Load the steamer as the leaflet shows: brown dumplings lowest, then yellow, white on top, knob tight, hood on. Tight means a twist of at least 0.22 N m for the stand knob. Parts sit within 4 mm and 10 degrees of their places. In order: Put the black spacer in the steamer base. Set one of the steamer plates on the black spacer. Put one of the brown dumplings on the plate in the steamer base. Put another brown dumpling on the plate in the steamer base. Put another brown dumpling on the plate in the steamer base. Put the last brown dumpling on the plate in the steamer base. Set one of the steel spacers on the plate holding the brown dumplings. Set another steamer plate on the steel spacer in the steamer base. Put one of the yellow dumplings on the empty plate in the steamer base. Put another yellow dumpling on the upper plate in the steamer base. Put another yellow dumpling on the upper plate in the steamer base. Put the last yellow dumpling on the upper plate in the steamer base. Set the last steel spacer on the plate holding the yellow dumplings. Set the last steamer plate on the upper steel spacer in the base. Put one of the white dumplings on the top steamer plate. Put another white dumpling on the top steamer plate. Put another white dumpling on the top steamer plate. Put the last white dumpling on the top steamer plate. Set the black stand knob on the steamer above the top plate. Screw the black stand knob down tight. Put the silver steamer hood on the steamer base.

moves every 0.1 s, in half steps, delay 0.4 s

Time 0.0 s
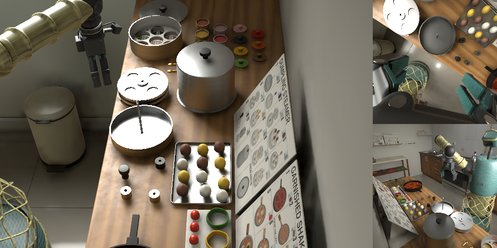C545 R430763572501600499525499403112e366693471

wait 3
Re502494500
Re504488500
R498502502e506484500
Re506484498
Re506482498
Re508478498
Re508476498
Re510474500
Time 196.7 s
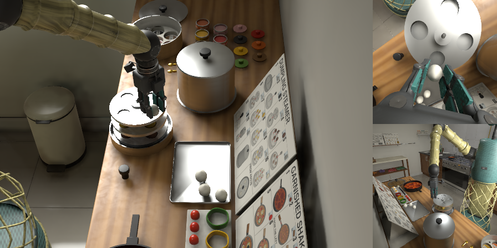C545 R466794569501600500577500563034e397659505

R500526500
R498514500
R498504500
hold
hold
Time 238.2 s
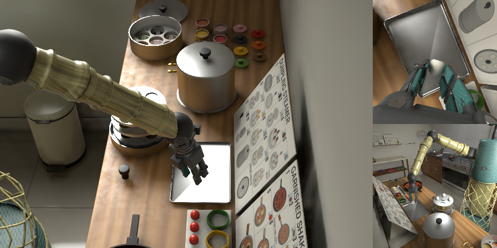C545 R497821524516597518574500433035e404682487

R494494502471490523500e524506577
R494496500471490523500
R496496500471490523500
R496496502469490523500
R494496502467490521500
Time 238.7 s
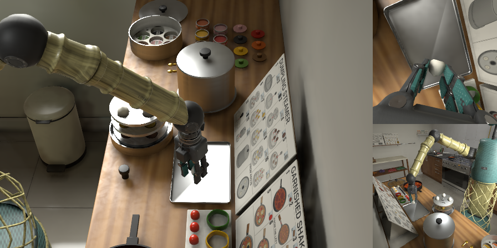C545 R497820524499600498579500439035e409682503

R494496502469490521500
R496496500469490521500
R496500500466490519500
R496500500466490519500
R496498500466490519500
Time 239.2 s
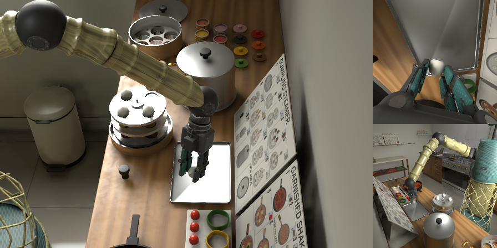C545 R496819524482594472584500445035e414686521

R496498502466490517500
R496500500466490517500
R496504500466490517500
R498506500466490515500
R498508500470490513500
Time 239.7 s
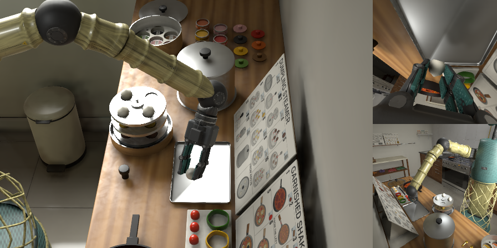C545 R495818524470577443588500453035e418698541

R496512502474492511500
R496512500476494511500
R498514500478494509500
R500522500482494506500
R498528500488496504500
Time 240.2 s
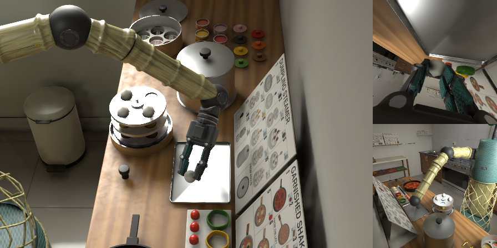C545 R494820524467552421592500461035e419713556

R498530500
R500528500
R500518500
hold
hold
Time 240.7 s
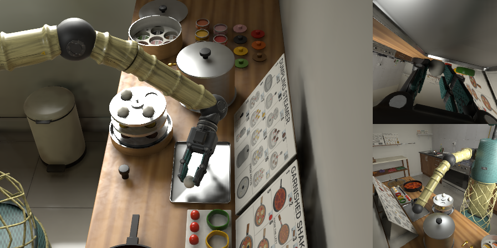C545 R494826524468537413594500465035e419727563

hold
hold
R500500500500500500511
hold
hold
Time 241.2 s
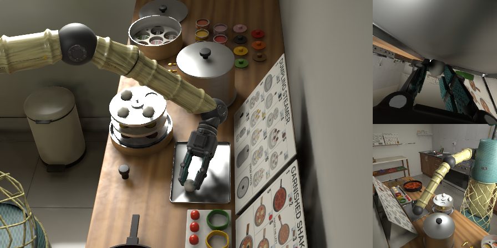C545 R494829524468537413594500465035e419731563

hold
R498494500
R498476500
R500454502
R500450502504500498500
